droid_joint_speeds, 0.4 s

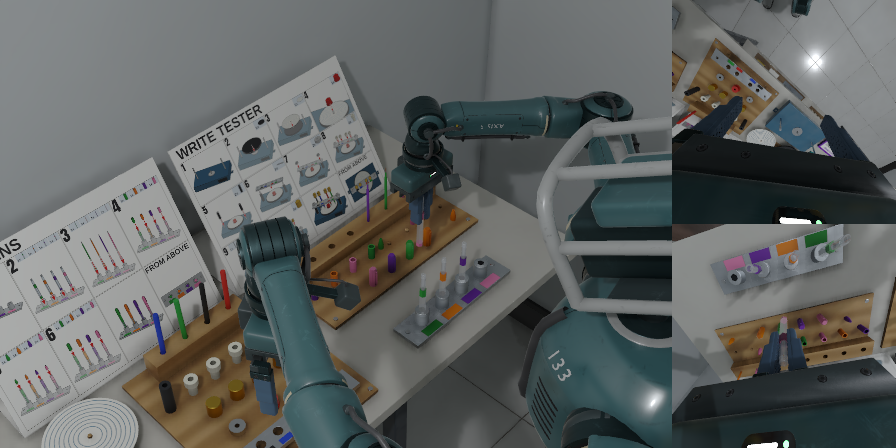R joints 64 82 -60 106 -92 95 -127, 392 -436 1004, 1 0 -100, 50 86 0, 10. L joints 126 27 -102 87 -58 97 -122, 453 110 1203, 0 0 -100, 0 100 0, 110. Torso joints 425. Base. Camera 144 819 2134, 23 -71 -67, -96 -27 -4

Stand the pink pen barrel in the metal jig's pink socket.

[-0.19, 0.85, -0.13, 0.60, 0.25, -0.46, -0.15, 0.93, 0.00, 0.00, 0.00, -0.01, 0.00, 0.00, 0.00, 0.00, 0.000, 0.000, 0.000, 0.000]
